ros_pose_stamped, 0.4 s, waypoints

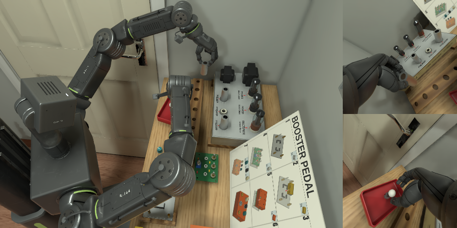R 466 139 79, -2 2 -100, 19 98 2, 37, tips 13 15 105, 20 64 105, 5 64 105, -9 34 51, -18 34 46. L 620 175 196, -1 0 -100, -83 56 0, 19, tips 13 -21 104, 21 -53 106, 5 -52 105, -8 -36 47, -18 -35 43. Base. Camera 274 -488 809, 18 60 -78, 94 -33 -4
right_pose: {position: {x: 0.4656, y: 0.1393, z: 0.0791}, orientation: {x: -0.097, y: -0.995, z: -0.009, w: 0.009}}
right_gripper: {position: 0.0370}
right_thumb: {thumb_x: 0.0127, thumb_y: 0.0145, thumb_z: 0.1048}
right_index: {index_x: 0.0203, index_y: 0.0638, index_z: 0.1052}
right_middle: {middle_x: 0.0049, middle_y: 0.0645, middle_z: 0.1052}
right_ring: {ring_x: -0.0088, ring_y: 0.0344, ring_z: 0.0510}
right_little: {little_x: -0.0184, little_y: 0.0337, little_z: 0.0463}
left_pose: {position: {x: 0.6204, y: 0.1752, z: 0.1956}, orientation: {x: 0.467, y: -0.884, z: 0.000, w: 0.003}}
left_gripper: {position: 0.0186}
left_thumb: {thumb_x: 0.0134, thumb_y: -0.0211, thumb_z: 0.1042}
left_index: {index_x: 0.0205, index_y: -0.0530, index_z: 0.1062}
left_middle: {middle_x: 0.0052, middle_y: -0.0516, middle_z: 0.1054}
left_ring: {ring_x: -0.0083, ring_y: -0.0358, ring_z: 0.0469}
left_little: {little_x: -0.0184, little_y: -0.0347, little_z: 0.0429}
base: {forward: 0.0000, left: 0.0000, turn_left: 0.000}

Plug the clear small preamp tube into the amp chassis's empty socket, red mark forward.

right_pose: {position: {x: 0.4389, y: 0.0616, z: 0.1114}, orientation: {x: -0.051, y: -0.997, z: -0.007, w: 0.061}}
right_gripper: {position: 0.0307}
right_thumb: {thumb_x: 0.0127, thumb_y: 0.0175, thumb_z: 0.1048}
right_index: {index_x: 0.0203, index_y: 0.0608, index_z: 0.1052}
right_middle: {middle_x: 0.0049, middle_y: 0.0605, middle_z: 0.1052}
right_ring: {ring_x: -0.0088, ring_y: 0.0346, ring_z: 0.0540}
right_little: {little_x: -0.0184, little_y: 0.0338, little_z: 0.0483}
left_pose: {position: {x: 0.6204, y: 0.1749, z: 0.1955}, orientation: {x: 0.467, y: -0.884, z: 0.000, w: 0.003}}
left_gripper: {position: 0.0031}
left_thumb: {thumb_x: 0.0155, thumb_y: -0.0312, thumb_z: 0.1024}
left_index: {index_x: 0.0186, index_y: -0.0427, index_z: 0.1030}
left_middle: {middle_x: 0.0051, middle_y: -0.0512, middle_z: 0.1053}
left_ring: {ring_x: -0.0083, ring_y: -0.0360, ring_z: 0.0467}
left_little: {little_x: -0.0178, little_y: -0.0339, little_z: 0.0435}
base: {forward: 0.0000, left: 0.0001, turn_left: 0.000}
